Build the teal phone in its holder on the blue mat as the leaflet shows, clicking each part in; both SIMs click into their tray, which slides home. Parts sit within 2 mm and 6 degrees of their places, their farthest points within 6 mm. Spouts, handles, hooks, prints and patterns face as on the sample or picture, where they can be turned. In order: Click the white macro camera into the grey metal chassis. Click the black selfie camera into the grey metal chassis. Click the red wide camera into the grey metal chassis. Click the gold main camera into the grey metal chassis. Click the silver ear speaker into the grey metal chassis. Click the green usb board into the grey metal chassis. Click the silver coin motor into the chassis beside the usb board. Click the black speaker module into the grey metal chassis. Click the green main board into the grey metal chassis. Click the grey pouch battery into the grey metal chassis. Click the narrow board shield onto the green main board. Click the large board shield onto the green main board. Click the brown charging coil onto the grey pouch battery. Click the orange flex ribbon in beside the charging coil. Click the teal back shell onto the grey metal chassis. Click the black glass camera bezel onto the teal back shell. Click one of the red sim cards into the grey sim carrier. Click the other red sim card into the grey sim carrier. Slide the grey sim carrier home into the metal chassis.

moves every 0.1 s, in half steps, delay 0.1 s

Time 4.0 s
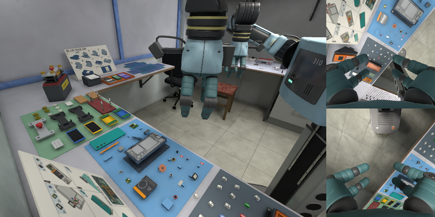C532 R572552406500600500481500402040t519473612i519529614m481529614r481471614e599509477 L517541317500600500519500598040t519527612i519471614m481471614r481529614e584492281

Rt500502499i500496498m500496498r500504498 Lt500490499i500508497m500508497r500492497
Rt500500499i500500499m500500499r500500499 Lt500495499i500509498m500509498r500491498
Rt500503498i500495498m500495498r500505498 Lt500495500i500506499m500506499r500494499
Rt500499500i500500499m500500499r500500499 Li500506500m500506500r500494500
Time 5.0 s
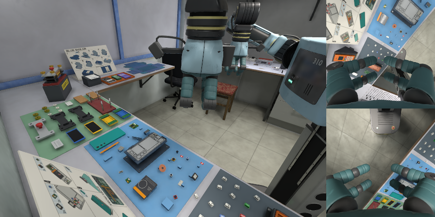C532 R572552406500600500481500402037t519473611i519526611m481526611r481474611e599509477 L517541317500600500519500598012t519514609i519486609m481486609r481514609e584492281

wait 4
R504500502 L505498502
R505500502 L505496502
hold
hold
hold
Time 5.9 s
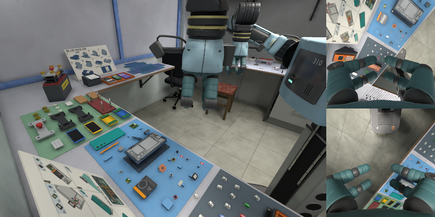C532 R573552406500600500481500402037t519473611i519526611m481526611r481474611e599509477 L517541318500600500519500598013t519514609i519485609m481485609r481515609e585492281

hold
R502498501
L503498493499496502500
L505496478498490504500
L506492457499480506500
L510490432499470506500e532498473
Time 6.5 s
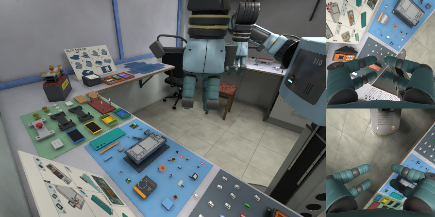C532 R573552406500600500481500402037t519473611i519526611m481526611r481474611e599509477 L517541315499600500514501599013t519514609i519485609m481485609r481515609e586492279

L514492410500460509500e545500463
L520496391502450510500e555502454
L527502379504442511500e566514444
L539514373509434510500e572524436
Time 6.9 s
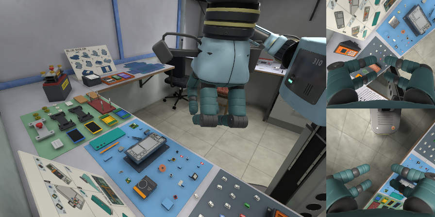C532 R573552406500600500481500402037t519473611i519526611m481526611r481474611e599509477 L519540299493600500489499599013t519514609i519485609m481485609r481515609e595493272

L546532376512430507500e576540433
L550556387519430506500e575556430
L552582407524434500500
L547612438530442496500
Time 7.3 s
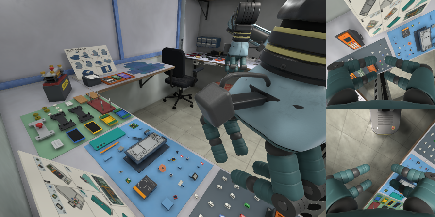C532 R573552406500600500481500402037t519473611i519526611m481526611r481474611e599509477 L526547279488599507452488587013t519514609i519485609m481485609r481515609e608501260

L538642478535456489500e534622443
L525664528537472486500e505644454
L512676586537494481500e469654471
L500670642532514481500e440652493
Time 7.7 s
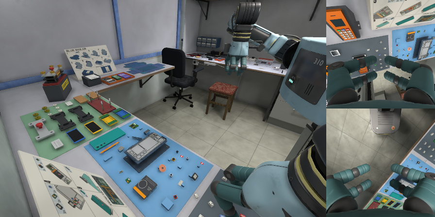C532 R573552406500600500481500402037t519473611i519526611m481526611r481474611e599509477 L531572279492596525435475572013t519514609i519485609m481485609r481515609e611522252

L495650690527532484500e411646518
L497620720518544488500e393616540
L504590734507552494500e380580559
L514562729495558502500e374544573
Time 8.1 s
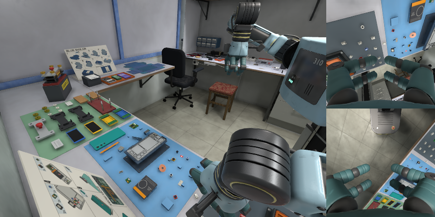C532 R573552406500600500481500402037t519473611i519526611m481526611r481474611e599509477 L531594312507592537448471581013t519514609i519485609m481485609r481515609e595543256

L523542711488562508500e376516583
L529528681481560513500e383494591
L532520650475558517500e397472590
L530516616471552520500e415462583
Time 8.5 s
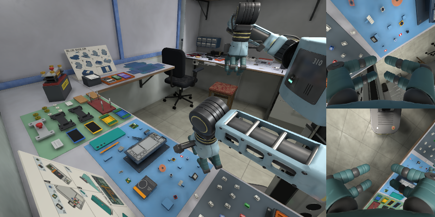C532 R573552406500600500481500402037t519473611i519526611m481526611r481474611e599509477 L535601343513596525480478595013t519514609i519485609m481485609r481515609e576544270

L526512586471546522500e431454577
L518508558473538521500e446452568
L513506539476530520500e457452558
L507504523480522515500e471460546
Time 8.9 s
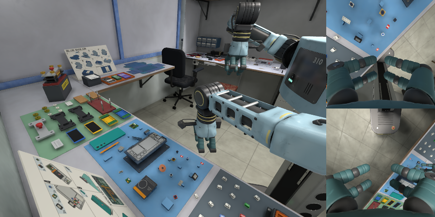C532 R573552406500600500481500402037t519473611i519526611m481526611r481474611e599509477 L538603354507599509503491600013t519514609i519485609m481485609r481515609e568538280

L505502513484516511500e480470535
hold
hold
L502498501499500502500
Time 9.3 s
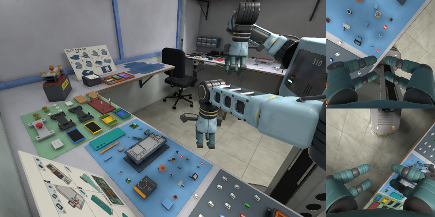C532 R573552406500600500481500402037t519473611i519526611m481526611r481474611e599510477 L538604356501600500512500599013t519514609i519485609m481485609r481515609e564532286

hold
hold
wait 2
R498500499498500504500
R487504494494502508500
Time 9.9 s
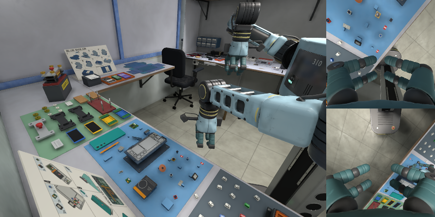C532 R573552406500600500481500402037t519473611i519526611m481526611r481474611e599510477 L538604357500600500512500599013t519514609i519485609m481485609r481515609e564532286

R470508489488506517500
R451510483482510525500e506504511
R430510476475512537500e509506515
R410506471470512548500e512508518
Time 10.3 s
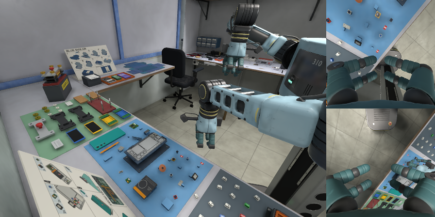C532 R567554404491599494478492403037t519473611i519526611m481526611r481474611e600510478 L538603357500600500512500599013t519514609i519485609m481485609r481515609e564532286

R395498466463510560500e514514522
R382484465457506568500e518520528
R379466462451498577500e523522532
R386446461449488585500e527524534
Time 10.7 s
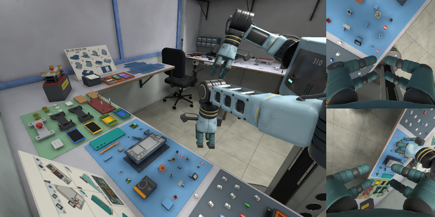C532 R551554399465591479478470407037t519473611i519526611m481526611r481474611e601512481 L538604357500600500512500599013t519514609i519485609m481485609r481515609e564532286

R406428456447476590500e530528535
R437414450450462594500e534528537
R481408444454446593500e536532538
R531414439461430592500e539532539
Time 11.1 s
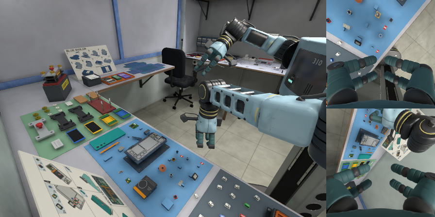C532 R532541391431550448515440422037t519473611i519526611m481526611r481474611e607517487 L538604357500600500512500599013t519514609i519485609m481485609r481515609e564532286

R584434439475412592500e540534537
R632470443493398589500
R664514455513392589500e537534530
R676560473534390592500e528534521
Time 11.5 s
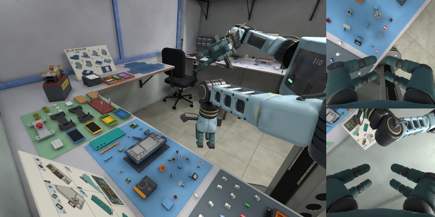C532 R545530380449510415574454450037t519473611i519526611m481526611r481474611e614521493 L538603357500600500512500599013t519514609i519485609m481485609r481515609e564532286

R668604496552394595500e521528516
R648642522566398599500e513522510
R619670548574404600500e508522508
R585682575579410598500e503520503
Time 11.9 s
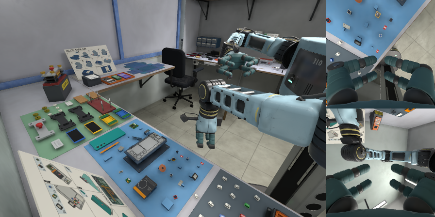C532 R569543378491517402600503491037t519473611i519526611m481526611r481474611e617525495 L538603357500600500512500599013t519514609i519485609m481485609r481515609e564532286

R556686597581414593500e501514503
R529678618584418583500e499512502
R507664632586424573500e497510501
R490644642584430563500e497508501
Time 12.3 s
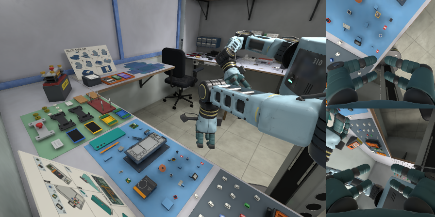C532 R582577395516564425572545553037t519473611i519526611m481526611r481474611e618529496 L538604357500600500512500599013t519514609i519485609m481485609r481515609e564532286

R477620645581438555500e496508498
R470596642576444545500e497506501
R466572631571452538500e495508498
R465554618563462530500e495508498
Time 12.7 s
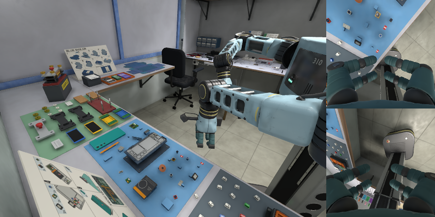C532 R578597419512593464535530589037t519473611i519526611m481526611r481474611e619530497 L538603357500600500512500599013t519514609i519485609m481485609r481515609e564532286

R469536600555470524500
R474522578544478519500
R481512557533484515500
R489506535520490509500
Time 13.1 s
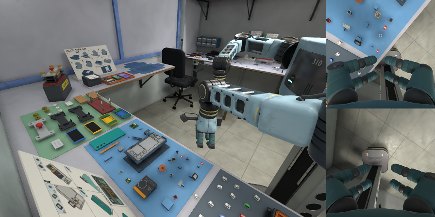C532 R573603434504599491518509598037t519473611i519526611m481526611r481474611e619531497 L538603357500600500512500599013t519514609i519485609m481485609r481515609e564532286

hold
hold
hold
hold
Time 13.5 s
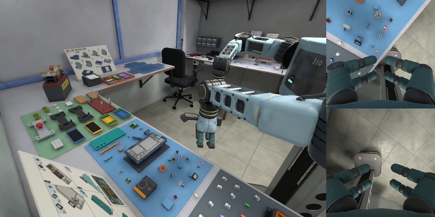C532 R572604439500600499514501599037t519473611i519526611m481526611r481474611e619531497 L538603357500600500512500599013t519514609i519485609m481485609r481515609e564532286

hold
hold
hold
R501498498
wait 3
B501499501
B503496506
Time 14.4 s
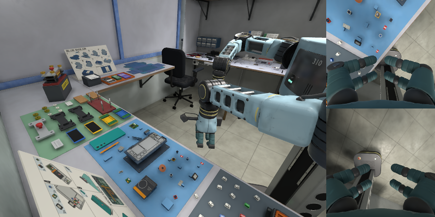C532 R571604438500600499514500599037t519473611i519526611m481526611r481474611e618531496 L538603357500600500512500599013t519514609i519485609m481485609r481515609e564532286

B507489515
B513482526
B518475536
B523469545
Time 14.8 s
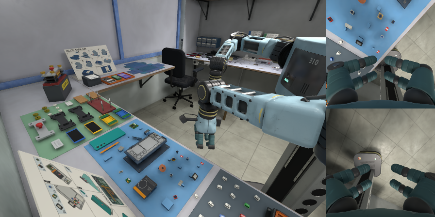C532 R564604440500600500507500600037t519473611i519526611m481526611r481474611e607531501 L536603356500600500505500600013t519514609i519485609m481485609r481515609e566532288

B528463553
B533458561
R502500501 B536454568
B539450574
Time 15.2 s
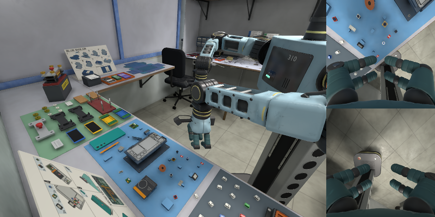C532 R547604442500600500493500600037t519473611i519526611m481526611r481474611e585531508 L531603355500600500491500600013t519514609i519485609m481485609r481515609e570532291

B542447579
B545445582
B546443585
B546442586
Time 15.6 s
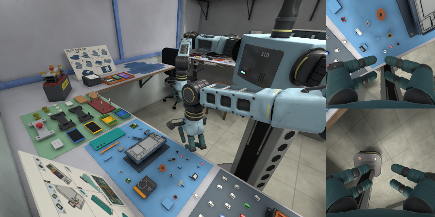C532 R520604441500600500471501596037t519473611i519526611m481526611r481474611e544531513 L524603353500600500469500595013t519514609i519485609m481485609r481515609e576532299

B546442586
B546443585
B545445583
B543447579
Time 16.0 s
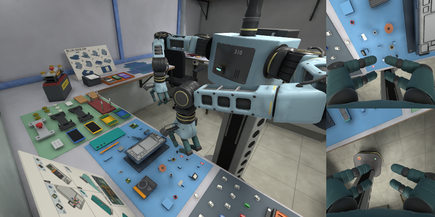C532 R492604433501600500449501586037t519473611i519526611m481526611r481474611e497531509 L517603349500600500447500584013t519514609i519485609m481485609r481515609e581532308

B540450574
B536454568
B532459562
B528463554
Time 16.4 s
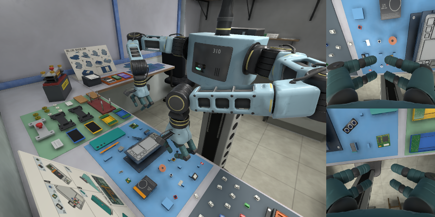C532 R470604421501600500432501573037t519473611i519526611m481526611r481474611e459531495 L512604343500600500430500572013t519514609i519485609m481485609r481515609e583532317

B523469545
B518475536
B513482526
B508488516
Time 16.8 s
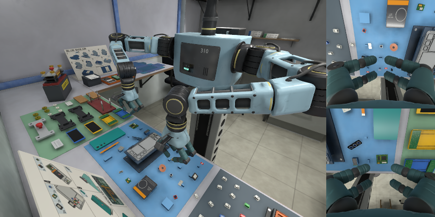C532 R459604411501600500423501564037t519473611i519526611m481526611r481474611e436531483 L510604340500600500422500563013t519514609i519485609m481485609r481515609e584532323

hold
hold
hold
hold
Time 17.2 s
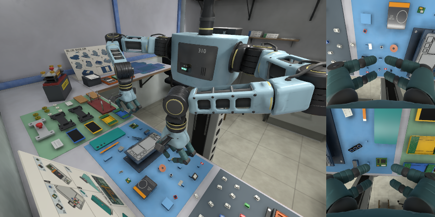C532 R458604410500600500422500563037t519473611i519526611m481526611r481474611e432531480 L510603339500600500421500561013t519514609i519485609m481485609r481515609e584532325

hold
hold
hold
hold
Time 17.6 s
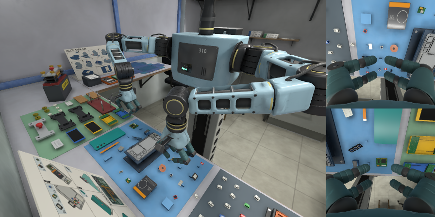C532 R457604410501600500422501563037t519473611i519526611m481526611r481474611e432531480 L510604339500600500421500561013t519514609i519485609m481485609r481515609e584532325

Lt500499500i500501500m500501500r500499500
R503504503 L502504501t500498499i500503498m500503498r500497498
R506512507503500499500 L501512503503500499500t500495497i500508495m500508495r500492495
R511530516506500496500 L502528505504500495500t500498499i500503498m500503498r500497498
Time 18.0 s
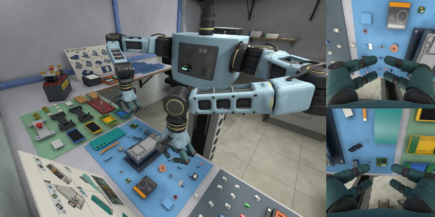C532 R458605410501600500422500563037t519473611i519526611m481526611r481474611e432531480 L510604339500600501421500561008t519512608i519489608m481489608r481511608e583532325

R516546523507500494500 L503542508507500494500t500495497i500507496m500507496r500493496
R520560529510500491500 L504556511510500493500t500500501i500500501m500500501r500500501
R520566533510500491500 L504562511510500491500t500501502i500498503m500498503r500502503
R520568533512500492500 L504562511510500491500
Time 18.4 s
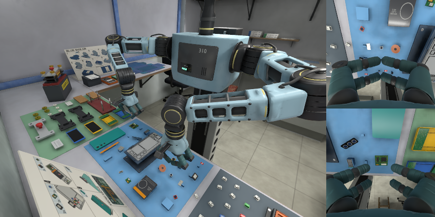C532 R460613414505600505422500563037t519473611i519526611m481526611r481474611e431534479 L511612340504600505421500561003t519510608i519491607m481491607r481509607e581536325

R519564530510500491500 L503560508510502491500
R515550524 L503546508
R512532516504498495500 L502532505506500496500
R509518510 L503518503503500499500
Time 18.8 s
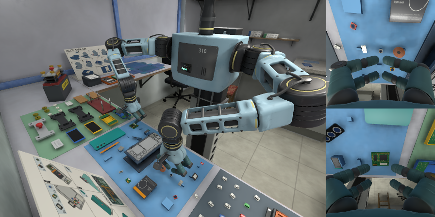C532 R463622418509599510422500563037t519473611i519526611m481526611r481474611e432538478 L511621342509599510421501562006t519511609i519489609m481489609r481511609e578541326

R505510504 L504510502m500499500r500501500
R502508501 L502506501
L502504501
hold
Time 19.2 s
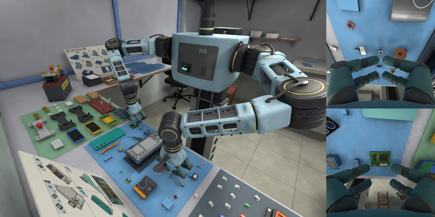C532 R463624419509599511422500562037t519473611i519526611m481526611r481474611e432539478 L511622342509599511421500562006t519511609i519489609m481489609r481511609e578541326

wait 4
L502500501
L503500499
hold
hold
hold
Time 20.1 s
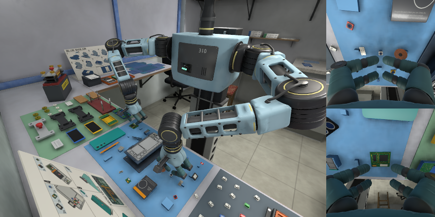C532 R463624419509599511422500562037t519473611i519526611m481526611r481474611e432539478 L511622341509599511421500562006t519511609i519489609m481489609r481511609e578542326

L504506502
L504514502
L504520502
L502520501
L502516501
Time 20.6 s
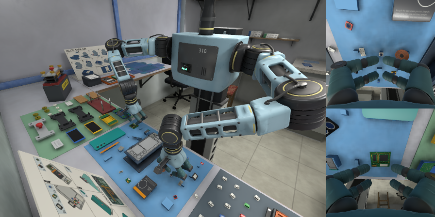C532 R463624419509599511422500562037t519473611i519526611m481526611r481474611e432539478 L511624342509599511421500562006t519511609i519489609m481489609r481511609e577542326

L502510501
L502506501
Lt500495500i500505500m500505500r500495500
hold
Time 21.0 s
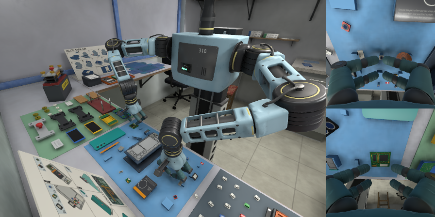C532 R463624419509599511422500562037t519473611i519526611m481526611r481474611e432539478 L511627341509599511421500562006t519511609i519489609m481489609r481511609e577543326

Lt500495500i500505500m500505500r500495500
Lt500500499i500501500m500501500r500499500
Lt500498498i500504497m500502498r500498498
Lt500496496i500507494m500505495r500495495
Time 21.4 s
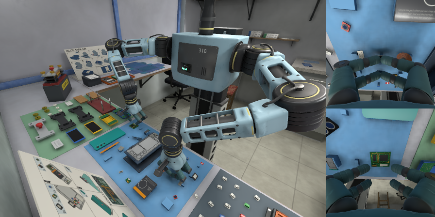C532 R463624419509599511422500562037t519473611i519526611m481526611r481474611e432539478 L511627341509599511421500562000t519507610i519492610m481493609r481507609e577543326

Lt500495496i500508493m500507494r500493494
L501498503
L501494503t500494496i500509493
L501490503
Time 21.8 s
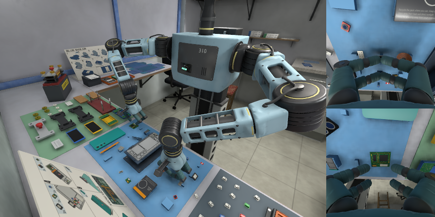C532 R463624419509599511422500562037t519473611i519526611m481526611r481474611e432539478 L511627341509599511421500562000t519508609i519492609m481494607r481506607e577543326

L501484503
L490474509
L473462521
R501500503 L441452544499504502500
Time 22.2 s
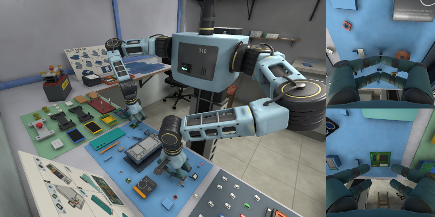C532 R463624419509599511422500562037t519473611i519526611m481526611r481474611e432539478 L511624342509599511421500562000t519508609i519492610m481494607r481506607e576542326

L414448565500506500500
R501500503 L395452580500510500500e390484532
L389460582500510500500
L408472569
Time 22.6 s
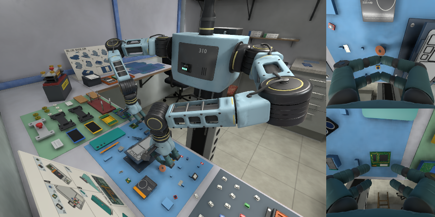C532 R463624419509599511422500562037t519473611i519526611m481526611r481474611e432539478 L499617350509599510423500564000t519508609i519492610m481494607r481506607e566541328

L435486552
L466496528501502503500
L485504513
hold
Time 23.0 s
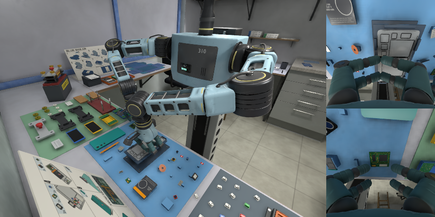C532 R463624419509599511422500562037t519473611i519526611m481526611r481474611e432539478 L486614360510599510425500567000t519508609i519492610m481494607r481506607e552540335

L502504501
hold
hold
hold
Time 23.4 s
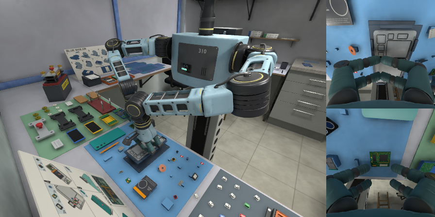C532 R463624419509599511422500562037t519473611i519526611m481526611r481474611e432539478 L486615360509599510426500567000t519508609i519492610m481494607r481506607e552540335

L502506501494498504500
L502510501490494507500
L501512503488494508500
L502510501490496507500
L502508501494498504500
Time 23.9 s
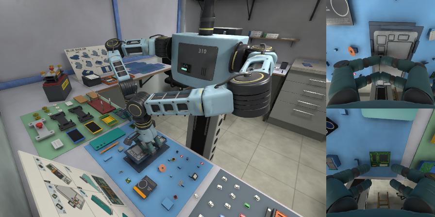C532 R463624419509599511422500562037t519473611i519526611m481526611r481474611e432539478 L486616360506600507424500565000t519508609i519492610m481494607r481506607e553540334

L502506501
L502508501
L502514501
L504520502
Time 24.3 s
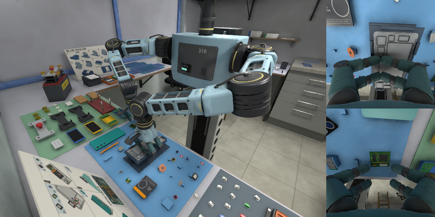C532 R463624419509599511422500562037t519473611i519526611m481526611r481474611e432539478 L485617360505600504423501564000t519508609i519492609m481494607r481506607e553540335

L504526502t500495498i500509493
L504526500
L504528500t500495497i500509495
hold
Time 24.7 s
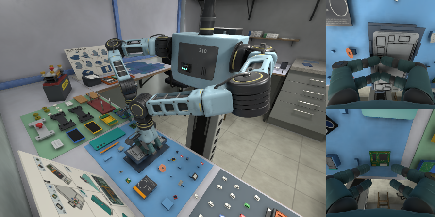C532 R463624419509599510422500562037t519473611i519526611m481526611r481474611e431539478 L485618361504600503423501564000t519507607i519491607m481494607r481506607e552541335

hold
L504516500
L504506500
L504500500503500497500
